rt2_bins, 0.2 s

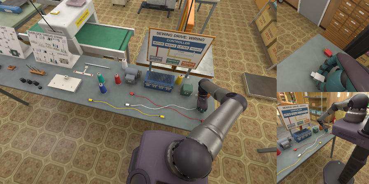R 502 -253 17, 2 -17 -99, -99 -14 0, 15, tips 15 30 125, 24 59 126, 6 60 125, -10 40 66, -21 39 60. Base. Camera 8 168 952, 49 12 -86, 23 -97 0

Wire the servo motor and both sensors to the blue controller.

0 128 128 129 128 128 128 254 129 142 121 127 121 126 127 122 125 128 128 127 129 128 126 128 128 128
